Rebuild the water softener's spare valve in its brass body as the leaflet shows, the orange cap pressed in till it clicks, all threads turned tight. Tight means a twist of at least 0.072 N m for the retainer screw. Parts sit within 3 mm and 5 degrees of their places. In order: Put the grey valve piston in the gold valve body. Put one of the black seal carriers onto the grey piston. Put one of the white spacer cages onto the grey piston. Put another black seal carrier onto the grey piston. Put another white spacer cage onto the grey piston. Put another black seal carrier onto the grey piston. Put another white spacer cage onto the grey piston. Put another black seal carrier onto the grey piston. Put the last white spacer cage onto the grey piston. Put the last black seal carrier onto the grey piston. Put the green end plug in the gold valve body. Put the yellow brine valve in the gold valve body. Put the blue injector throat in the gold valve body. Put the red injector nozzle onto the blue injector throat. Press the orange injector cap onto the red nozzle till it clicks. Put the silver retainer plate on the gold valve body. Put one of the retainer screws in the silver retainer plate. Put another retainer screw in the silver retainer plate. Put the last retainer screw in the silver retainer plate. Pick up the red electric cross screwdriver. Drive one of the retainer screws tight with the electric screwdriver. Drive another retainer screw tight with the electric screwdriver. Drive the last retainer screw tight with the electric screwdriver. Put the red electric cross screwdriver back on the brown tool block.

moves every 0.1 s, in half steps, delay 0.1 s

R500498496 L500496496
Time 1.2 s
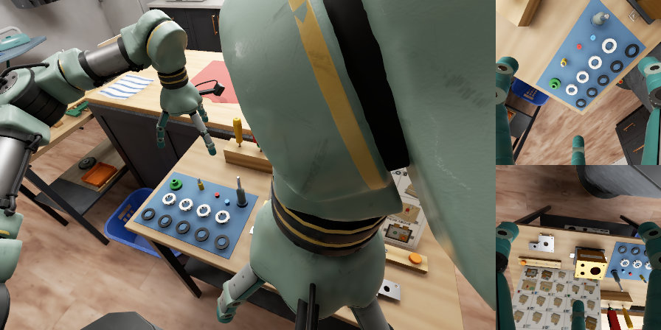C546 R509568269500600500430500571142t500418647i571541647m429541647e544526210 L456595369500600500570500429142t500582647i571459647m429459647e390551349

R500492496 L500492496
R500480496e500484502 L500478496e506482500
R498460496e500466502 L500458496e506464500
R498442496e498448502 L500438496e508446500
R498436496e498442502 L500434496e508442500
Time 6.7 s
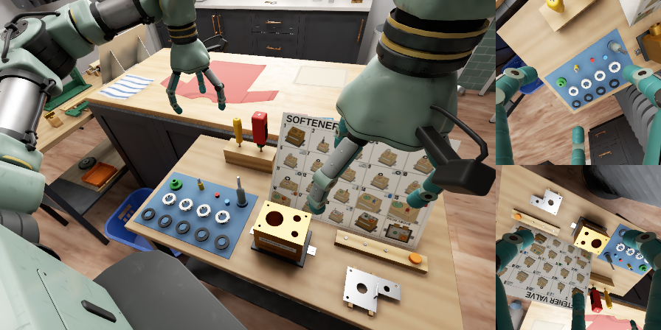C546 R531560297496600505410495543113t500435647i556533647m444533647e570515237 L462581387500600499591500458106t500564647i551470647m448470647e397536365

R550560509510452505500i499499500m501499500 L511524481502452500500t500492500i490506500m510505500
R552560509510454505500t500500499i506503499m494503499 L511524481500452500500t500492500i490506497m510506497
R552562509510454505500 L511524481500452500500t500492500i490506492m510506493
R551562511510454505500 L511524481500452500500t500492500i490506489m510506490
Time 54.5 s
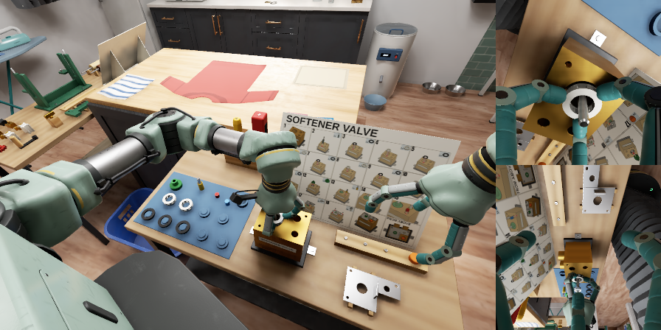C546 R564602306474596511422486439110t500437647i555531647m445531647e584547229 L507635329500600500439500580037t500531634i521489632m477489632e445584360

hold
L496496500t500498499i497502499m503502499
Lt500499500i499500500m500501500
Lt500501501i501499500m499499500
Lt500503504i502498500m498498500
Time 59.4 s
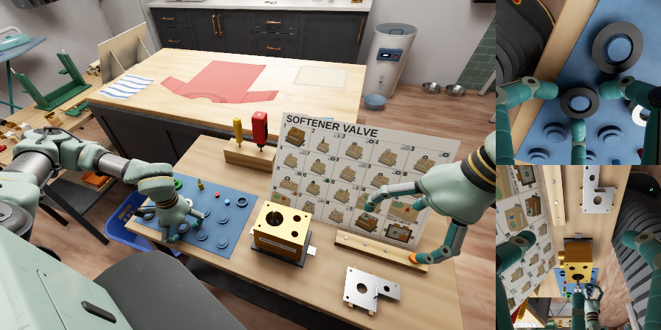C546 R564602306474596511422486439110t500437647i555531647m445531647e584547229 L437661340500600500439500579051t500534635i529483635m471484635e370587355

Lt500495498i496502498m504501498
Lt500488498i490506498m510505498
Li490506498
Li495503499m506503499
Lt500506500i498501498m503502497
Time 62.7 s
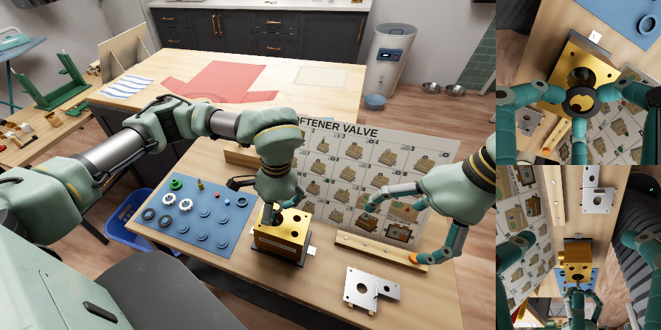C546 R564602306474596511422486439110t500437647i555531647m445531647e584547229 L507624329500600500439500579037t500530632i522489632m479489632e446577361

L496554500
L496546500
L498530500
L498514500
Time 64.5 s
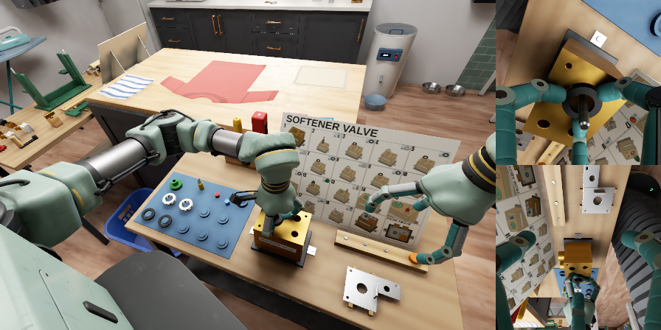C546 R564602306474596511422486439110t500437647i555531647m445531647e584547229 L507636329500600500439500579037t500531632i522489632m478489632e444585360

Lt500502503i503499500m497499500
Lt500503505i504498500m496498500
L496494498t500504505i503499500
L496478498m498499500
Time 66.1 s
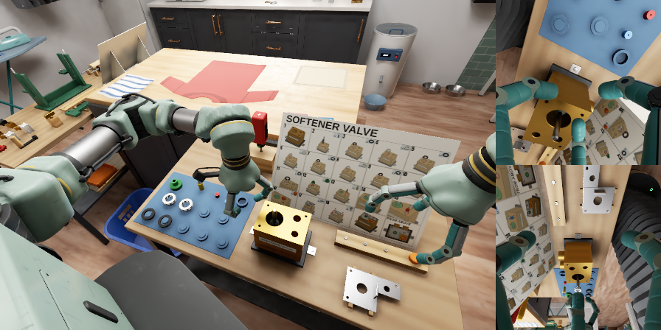C546 R564602306474596511422486439110t500437647i555531647m445531647e584547229 L485626339500600500444500583051t500533635i529483635m471483635e424577367

L383560549500508502500
L385560548500508502500
L385560548500508502500
L385560548500508500500
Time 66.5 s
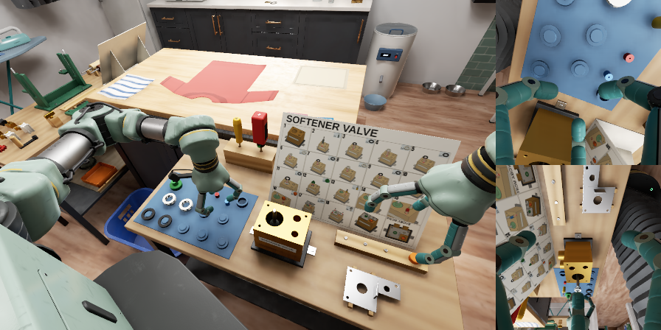C546 R564602306474596511422486439110t500437647i555531647m445531647e584547229 L465637347500600500448500585051t500533635i529483635m471483635e400581366

L385560548500508500500
L389558546500508500500
L397554544500508500500
L416544535
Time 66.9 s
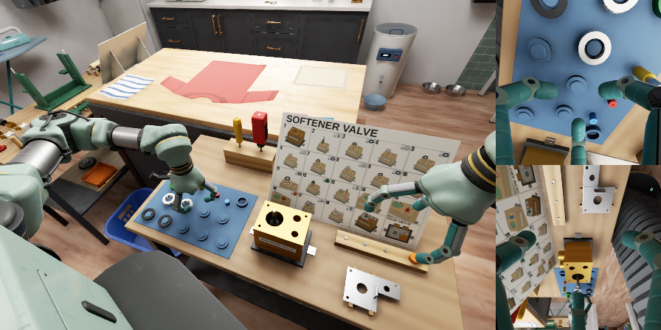C546 R564602306474596511422486439110t500437647i555531647m445531647e584547229 L446647355500600500452500588051t500533635i529483635m471483635e378581360

L436532526502504500500
L463518514
hold
hold
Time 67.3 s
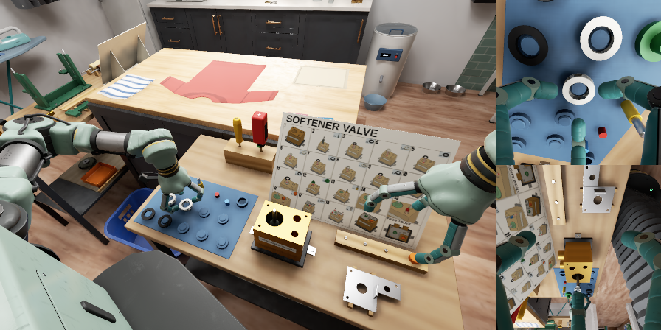C546 R564602306474596511422486439110t500437647i555531647m445531647e584547229 L436653360500600500454500589051t500533635i529483635m471483635e367579355

hold
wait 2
L502496496
L504496496
hold
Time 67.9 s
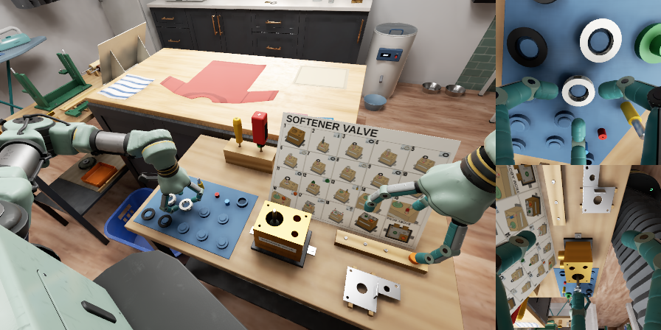C546 R564602306474596511422486439110t500437647i555531647m445531647e584547229 L436653360500600500454500589051t500533635i529483635m471483635e367579355

hold
hold
hold
L498510496
L498524496
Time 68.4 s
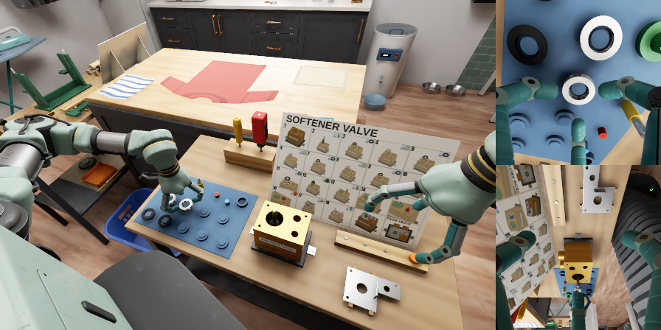C546 R564602306474596511422486439110t500437647i555531647m445531647e584547229 L436653360500600500454500589051t500533635i529483635m471483635e367579355

L498534496
L500534496
L500522496
hold
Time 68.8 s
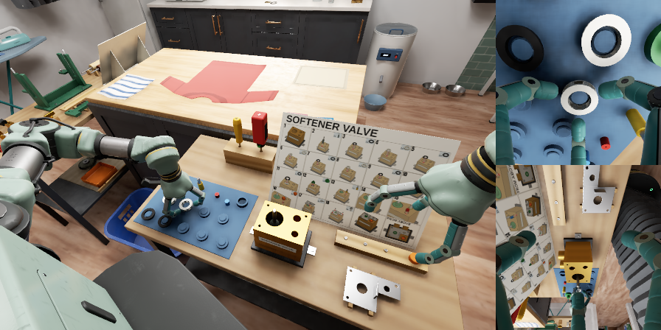C546 R564602306474596511422486439110t500437647i555531647m445531647e584547229 L436659360500600500454500589051t500533635i529483635m471483635e368581355

hold
L498498498
hold
Lt500496498i497502498m504502498
Lt500488498i490506498m510506498
Lm510506498
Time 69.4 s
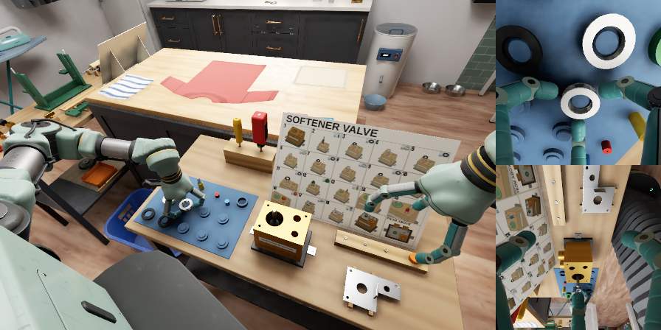C546 R564602306474596511422486439110t500437647i555531647m445531647e584547229 L436660359500600500454500589050t500533635i529483634m471483634e368582355

Li495503499m505503499
Lt500506500i498501498m502501498
Lt500504498i495503496m505503496
Lt500501497i492504495m508505495
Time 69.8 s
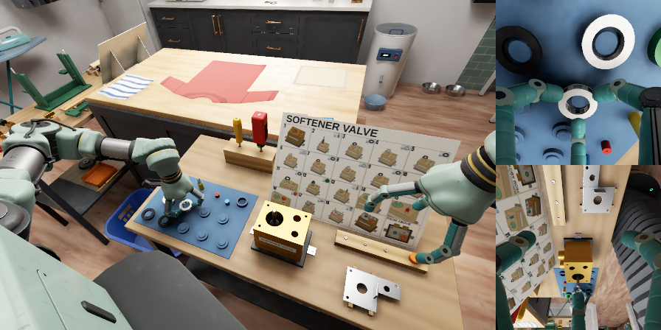C546 R564602306474596511422486439110t500437647i555531647m445531647e584547229 L436660360500600500454500589038t500526634i523486634m476486634e368582355

Lt500497498i492504496m508504496
L500494498i493503497
L504478496
L510458493
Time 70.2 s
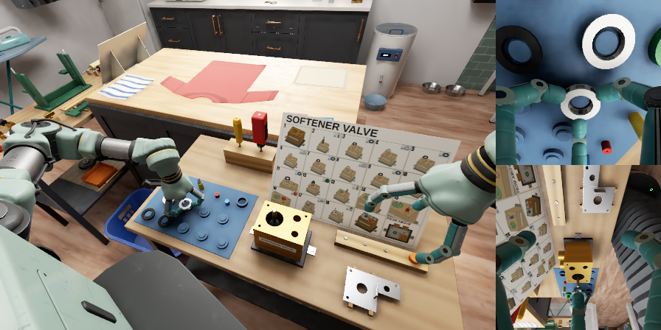C546 R564602306474596511422486439110t500437647i555531647m445531647e584547229 L436660359500600500454500589037t500529633i522489632m477488632e368582355

L529440486500498500500
L552432475500496500500
L580432464500494500500
L599434456500494500500e602506542
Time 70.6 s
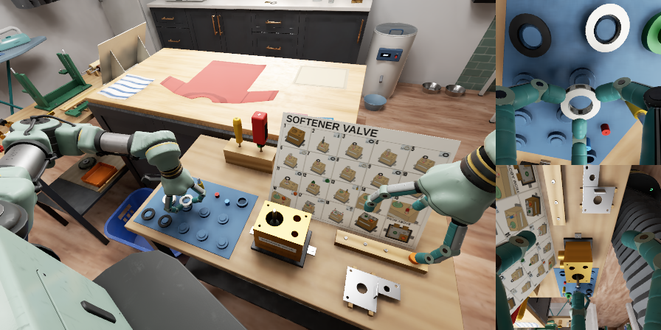C546 R564602306474596511422486439110t500437647i555531647m445531647e584547229 L440652358500600500453500588037t500529633i522489632m477488632e370580357

L611436450500492500500
L613438448500492500500
L613438446500492500500
L613438446500492500500
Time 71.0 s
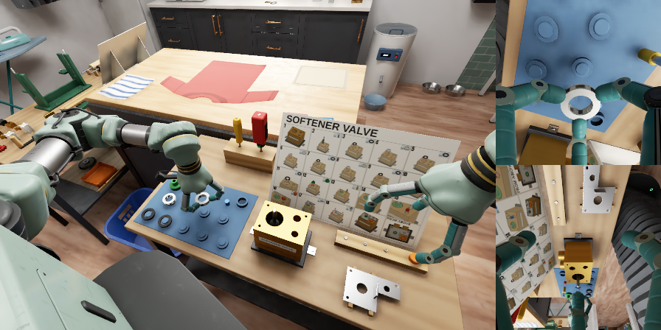C546 R564602306474596510422486439110t500437647i555531647m445531647e584547229 L457641351500600500450500586037t500529633i522489632m477488632e388581364

L613436446498492500500
L613436448498492500500
L613438448498492500500i493502497
L613440448500492500500
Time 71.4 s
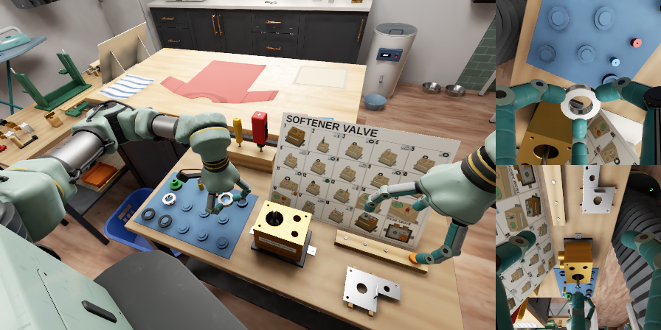C546 R564602306474596511422486439110t500437647i555531647m445531647e584547229 L477631342500600500446500584037t500529633i522489632m477488632e412580367

L609446450500492498500
L601452454500494498500
L578462462500494498500
L558474471
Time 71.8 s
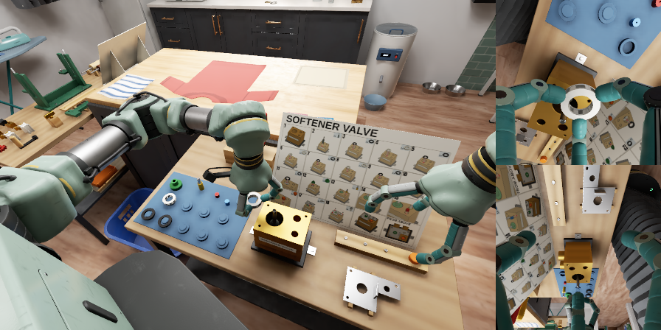C546 R564602306474596511422486439110t500437647i555531647m445531647e584547229 L496622334500600500442500581037t500529633i522489632m477488632e434576366

L541490478500496500500
L533506482
L525528487
L512546493
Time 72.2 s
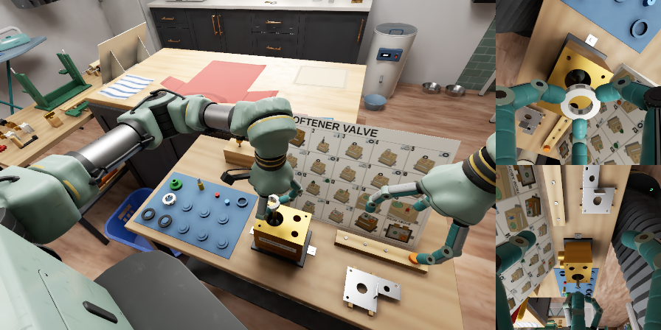C546 R564602306474596511422486439110t500437647i555531647m445531647e584547229 L505619330500600500440500580037t500529633i522489632m477488632e445574363

L504556496
L498558500
L496556500
L496548500
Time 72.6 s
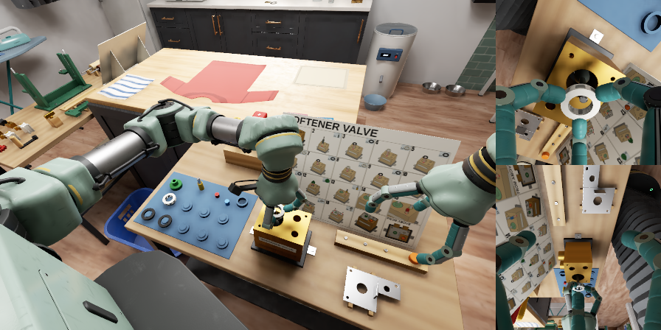C546 R564602306474596511422486439110t500437647i555531647m445531647e584547229 L507628329500600500440500580037t500529633i522489632m477488632e446580361

L498532500
hold
hold
hold
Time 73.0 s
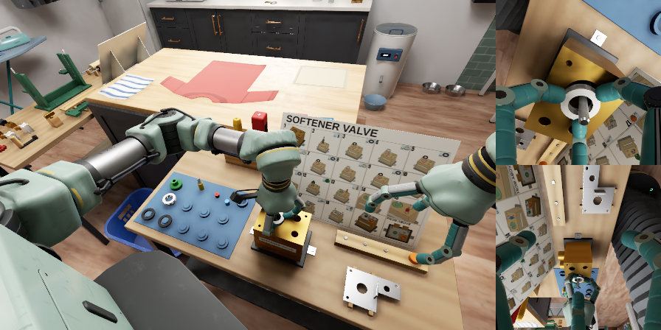C546 R564602306474596511422486439110t500437647i555531647m445531647e584547229 L507635329500600500440500580037t500529633i522489632m477488632e445584360

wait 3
L494498502
Li493501497
hold
Lm508502496
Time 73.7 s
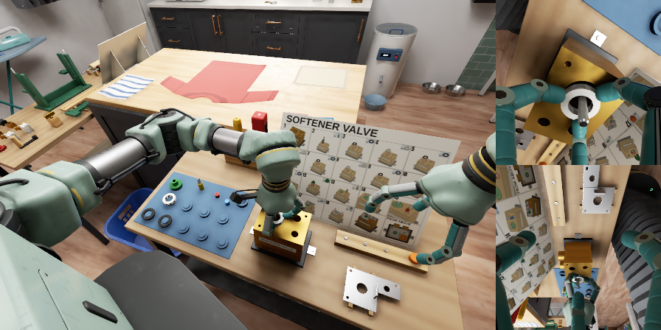C546 R564602306474596511422486439110t500437647i555531647m445531647e584547229 L507635329500600500440500580037t500529633i522488632m477488632e444584360

hold
hold
L496496498t500499500i497501499m504501499
Lt500501500i499500500m500500501
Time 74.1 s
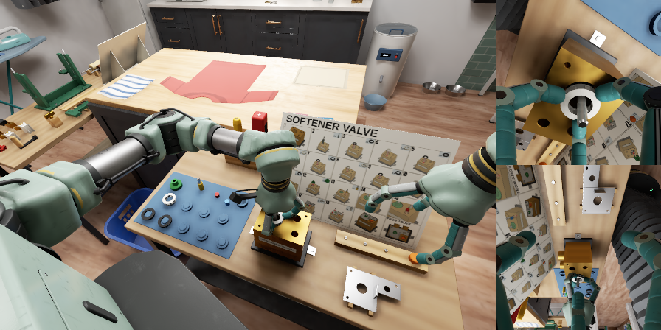C546 R564602306474596511422486439110t500437647i555531647m445531647e584547229 L507635329500600500440500580037t500529633i522488632m477488632e444584360

Lt500502500i501499500m499499500
L498498500t500503500i502498500m498499500
Lt500504500i503498499m497498499
L498492500t500504502i506496502m495497502
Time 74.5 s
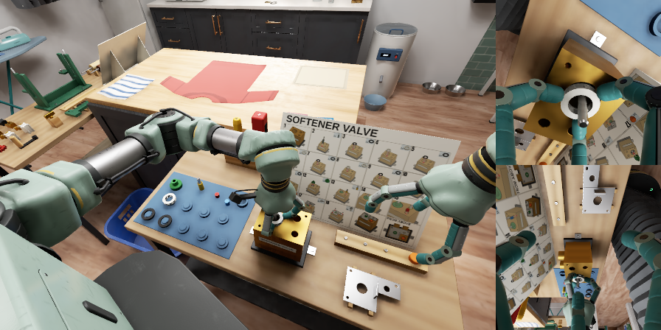C546 R564602306474596511422486439110t500437647i555531647m445531647e584547229 L506635329500600500440500580042t500532633i524487632m475487632e444584361

L498474498t500502501i505497503m495497503
L496452498
L492432500t500499500m499498501
L486424501
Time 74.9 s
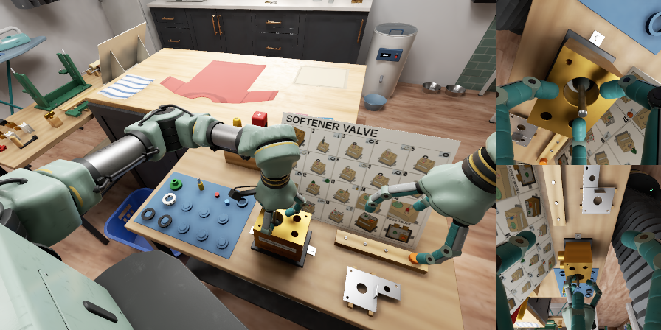C546 R564602306474596511422486439110t500437647i555531647m445531647e584547229 L506631329500600500440500580051t500535634i529484635m471484635e445582361

L476436505i500499500
L466458506
L452482507
L437498510
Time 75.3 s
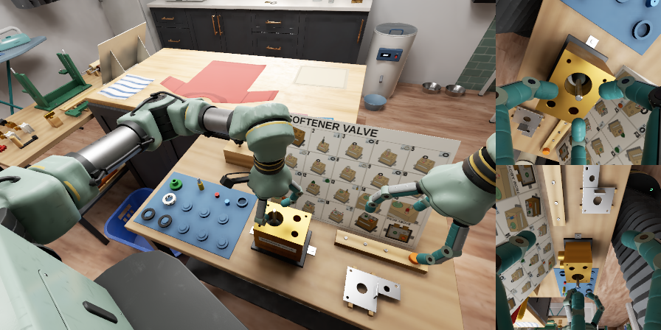C546 R564602306474596511422486439110t500437647i555531647m445531647e584547229 L503621330500600500440500580051t500534634i529483635m471483635e443575363

L417512515
L397526520
L382536523
L376546523
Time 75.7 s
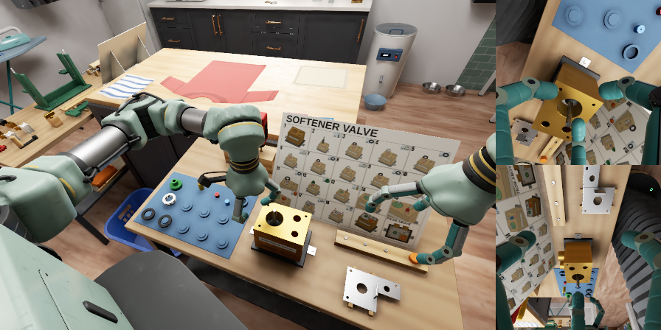C546 R564602306474596511422486439110t500437647i555531647m445531647e584547229 L489624333500600500440500580051t500534634i529483635m471483635e431576366

L374550523
L376554523
L376554523
L378554523
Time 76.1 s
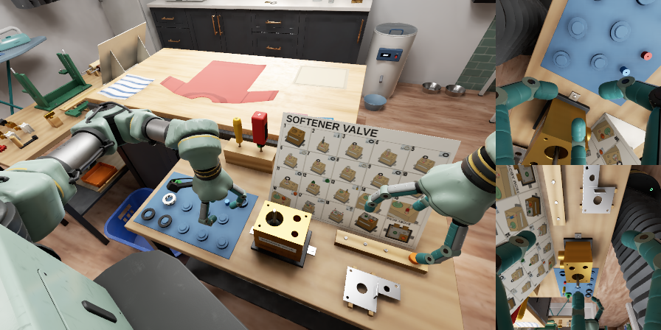C546 R564602306474596511422486439110t500437647i555531647m445531647e584547229 L468632337500600500440501580051t500534634i529483635m471483635e408581367

L378554523
L378554523
L379554521
L379552521
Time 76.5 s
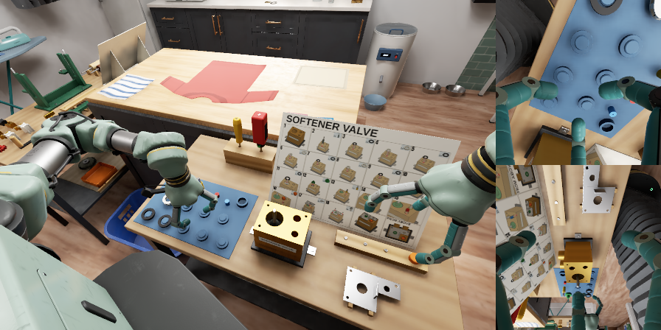C546 R564602306474596511422486439110t500437647i555531647m445531647e584547229 L448642341500600499440501580051t500534634i529483635m471483635e383582362

L383550521
L391546520
L411538515
L433528510
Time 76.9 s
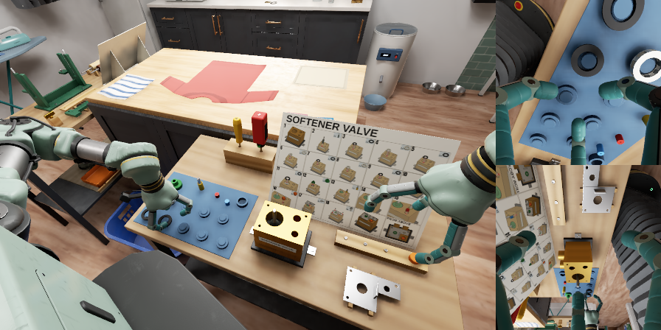C546 R564602306474596511422486439110t500437647i555531647m445531647e584547229 L428651345500600499440501580051t500534634i529483635m471483635e362577352

L462514506
hold
hold
hold
